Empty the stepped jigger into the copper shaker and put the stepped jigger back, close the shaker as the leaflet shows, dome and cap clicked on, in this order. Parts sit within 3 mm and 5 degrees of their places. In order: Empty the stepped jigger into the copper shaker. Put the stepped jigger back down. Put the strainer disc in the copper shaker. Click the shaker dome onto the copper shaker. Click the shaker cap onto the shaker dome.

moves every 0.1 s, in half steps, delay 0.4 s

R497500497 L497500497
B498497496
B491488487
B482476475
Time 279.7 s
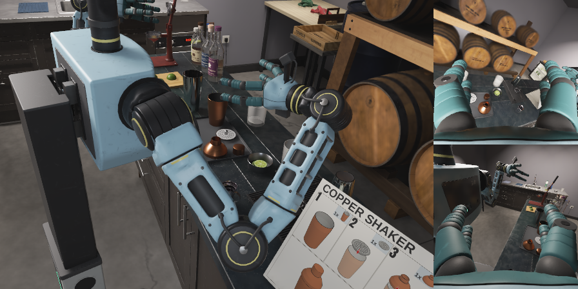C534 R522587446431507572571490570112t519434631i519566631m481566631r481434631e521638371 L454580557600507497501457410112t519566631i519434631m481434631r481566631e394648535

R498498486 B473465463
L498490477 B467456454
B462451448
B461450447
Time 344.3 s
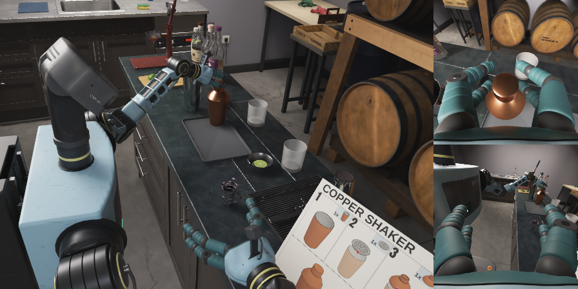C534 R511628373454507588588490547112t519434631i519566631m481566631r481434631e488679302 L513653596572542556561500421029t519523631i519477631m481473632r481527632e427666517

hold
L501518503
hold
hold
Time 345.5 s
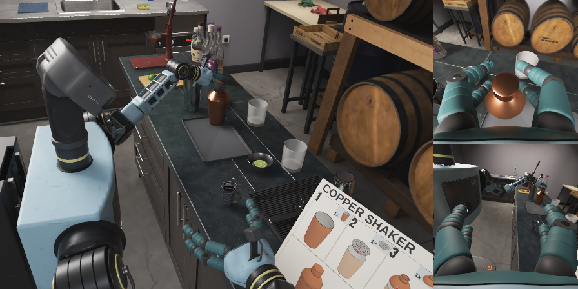C534 R511628372454507588588490547112t519434631i519566631m481566631r481434631e488679302 L513654596572541556561501421029t519523631i519477631m481473632r481527632e427668517

hold
hold
hold
hold
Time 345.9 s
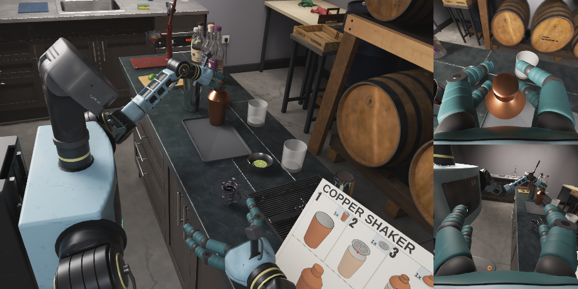C534 R511628373454507588588490547112t519434631i519566631m481566631r481434631e488679302 L513654596572543555561500421029t519523631i519477631m481473632r481527632e427667517

hold
hold
hold
L498502496
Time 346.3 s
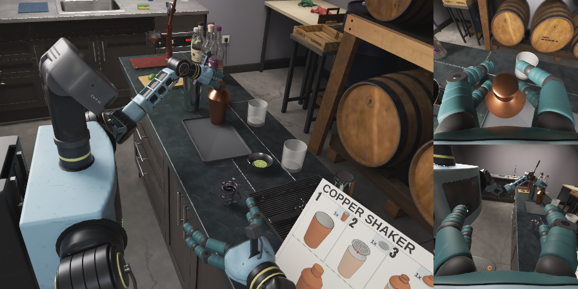C534 R511628373454507588588490547112t519434631i519566631m481566631r481434631e488679302 L513653596572542555561500421029t519523631i519477631m481473632r481527632e427667517

L498506496
L498506496
L498502496t500507500i500493500m500536483r500465483
Lt500516500i500484500m500527488r500473488
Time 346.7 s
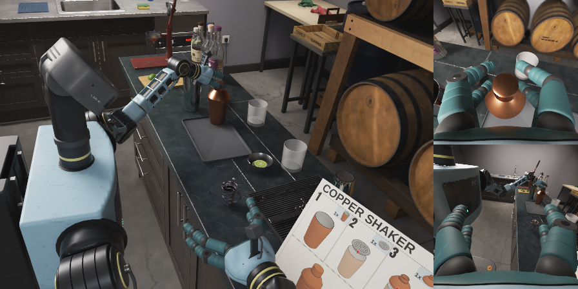C534 R511628373454507588588490547112t519434631i519566631m481566631r481434631e488679302 L513653596572542555561500421029t519523631i519477631m481473632r481527632e427667517

Lm500525489r500475489
Lm500523490r500477490
Lm500522491r500479491
Lm500520493r500481493
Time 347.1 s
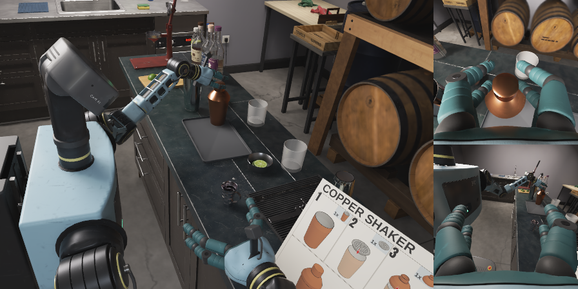C534 R511628373454507588588490547112t519434631i519566631m481566631r481434631e488679302 L513654596572542555561500421035t519526631i519475631m481473632r481527632e427667517

Lm500518494r500482494
Lm500516495r500484495
Lm500514496r500486496
Lm500512497r500488497
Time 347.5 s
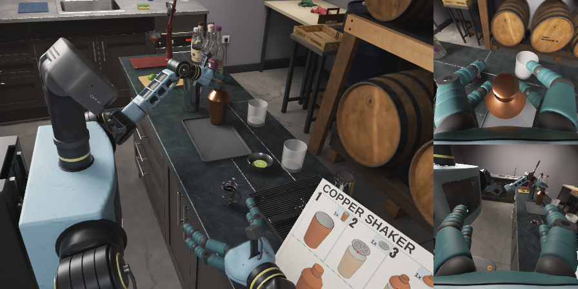C534 R511628373454507588588490547112t519434631i519566631m481566631r481434631e488679302 L513654596572542555561500421060t519538631i519462631m481473630r481528630e427667517

Lm500510497r500489497
Lm500508498r500491498
Lm500506499r500493499
Lm500504499r500495499
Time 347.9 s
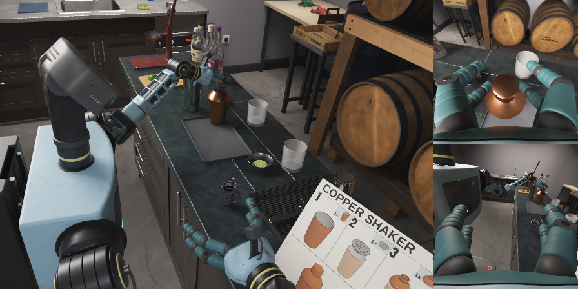C534 R511628373454507588588490547112t519434631i519566631m481566631r481434631e488679302 L513654596572542555561500421061t519538631i519462631m481472630r481528630e427667517

Lm500503500r500497500
Lm500501500r500499500
Lm500499500r500501500
Lm500498501r500502500
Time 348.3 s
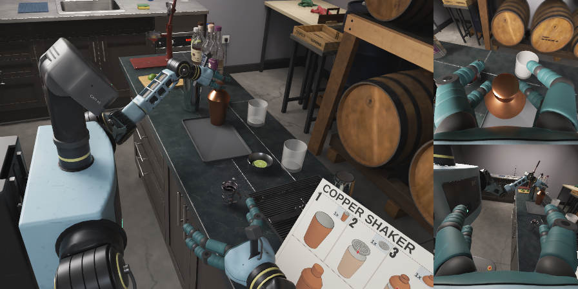C534 R511628373454507588588490547112t519434631i519566631m481566631r481434631e488679302 L513654596572542555561500421061t519538631i519462631m481472630r481528630e427667517

Lm500496501r500504500
Lm500495501r500506501
Lm500494500r500507501
Lm500494500r500506501
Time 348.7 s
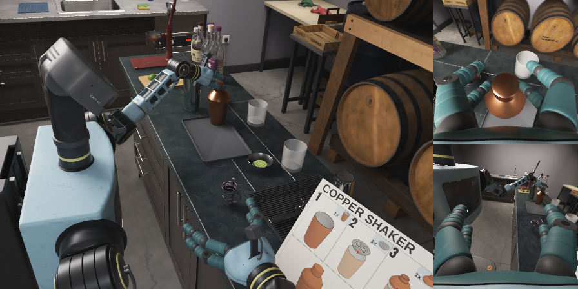C534 R511628373454507588588490547112t519434631i519566631m481566631r481434631e488679302 L513654596572542555561500421061t519538631i519462631m481470630r481530630e427667517

hold
hold
hold
Lr500501500
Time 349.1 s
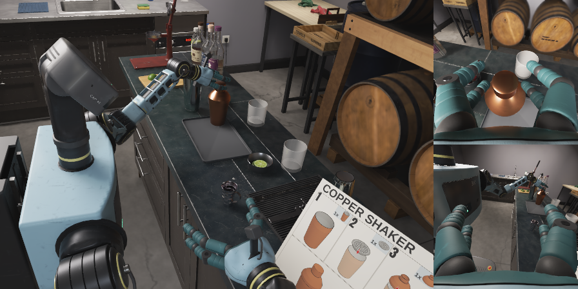C534 R511628373454507588588490547112t519434631i519566631m481566631r481434631e488679302 L513654596572542555561500421061t519538631i519462631m481465631r481535631e427667517

hold
L498494496t500508500i500492500m500492500r500509500
L494484494t500512500i500488500m500488500r500513500
L487468490
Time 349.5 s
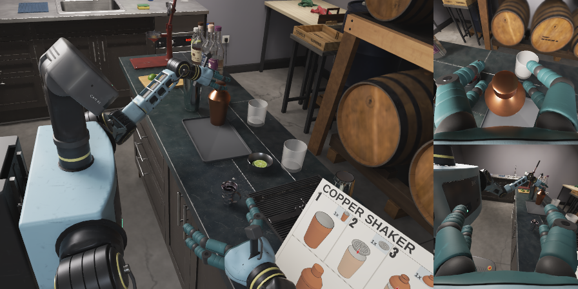C534 R511628373454507588588490547112t519434631i519566631m481566631r481434631e488679302 L513654596572542555561500421061t519538631i519462631m481462631r481538631e427667517

L479446485
L473426479
L466404474e493468515
L464392471m500499500
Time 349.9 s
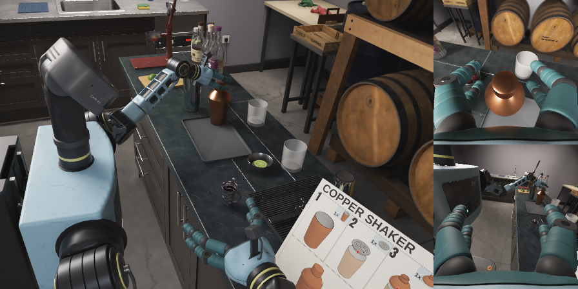C534 R511628373454507588588490547112t519434631i519566631m481566631r481434631e488679302 L513653596572542555561500421076t519547631i519454631m481455631r481546632e427667517

L463394472
L466404474
L475426480
L482446484
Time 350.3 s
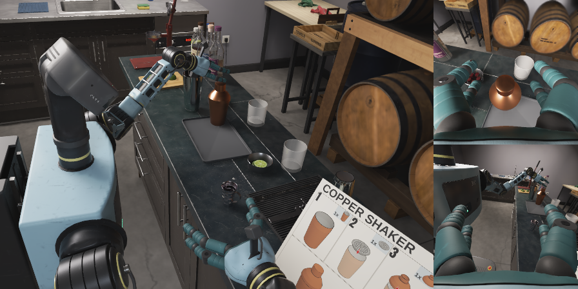C534 R511628373454507588588490547112t519434631i519566631m481566631r481434631e488679302 L509641593572542556561500421084t519550631i519450631m481450631r481551631e425664519

hold
L494486494
hold
hold
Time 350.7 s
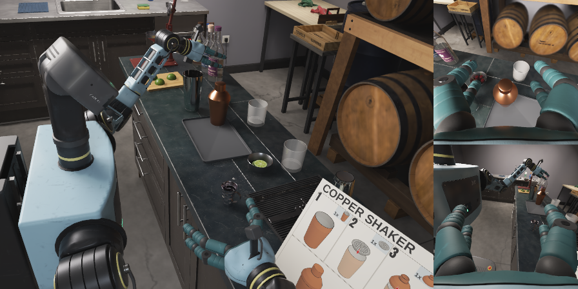C534 R511628373454507588588490547112t519434631i519566631m481566631r481434631e488679302 L504627589572542556561500421084t519550631i519450631m481450631r481551631e424657521

hold
hold
hold
hold
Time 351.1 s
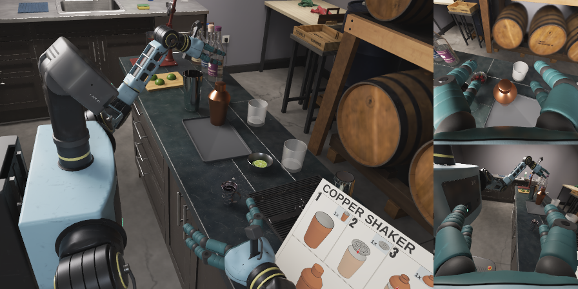C534 R511628373454507588588490547112t519434631i519566631m481566631r481434631e488679302 L503624588572542555561500421084t519550631i519450631m481450631r481551631e423655522

hold
hold
hold
hold
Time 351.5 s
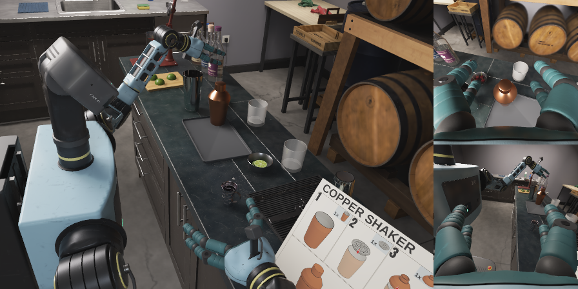C534 R511628373454507588588490547112t519434631i519566631m481566631r481434631e488679302 L503624588572542555561500421084t519550631i519450631m481450631r481551631e423655522

hold
hold
hold
hold
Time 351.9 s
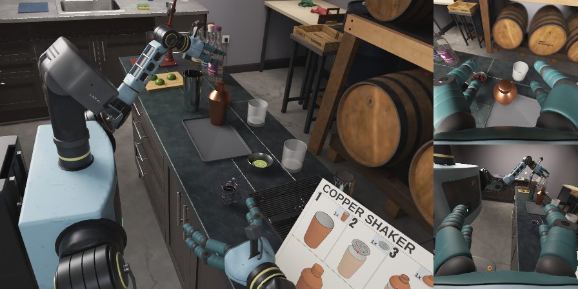C534 R511628373454507588588490547112t519434631i519566631m481566631r481434631e488679302 L503624588572542555561500421084t519550631i519450631m481450631r481551631e423655522

hold
hold
hold
hold
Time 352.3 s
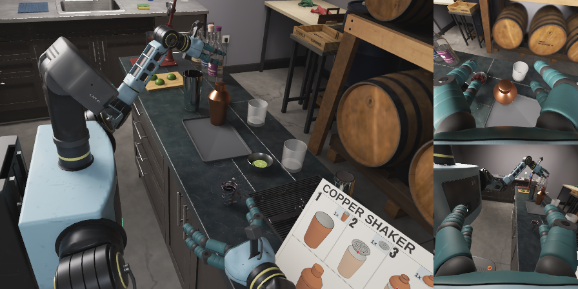C534 R511628373454507588588490547112t519434631i519566631m481566631r481434631e488679302 L503624588572542555561500421084t519550631i519450631m481450631r481551631e423655522

done
